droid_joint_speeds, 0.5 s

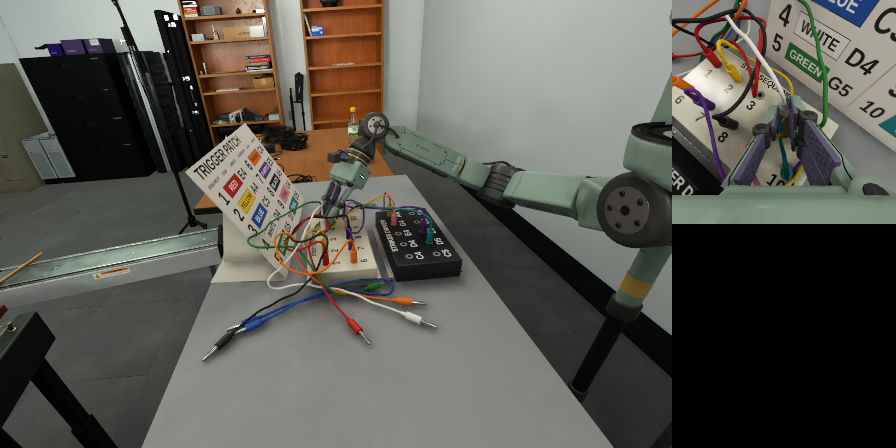R joints 74 70 -62 92 -82 85 -40, 774 -176 81, 40 54 -74, 80 -59 0, 13. Torso joints 600. Base. Camera 579 494 447, 22 -84 -49, -97 -22 -6

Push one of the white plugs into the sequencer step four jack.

[0.00, 0.00, 0.00, 0.00, 0.00, 0.00, 0.00, 1.00, 0.000, 0.000, 0.000, 0.000]
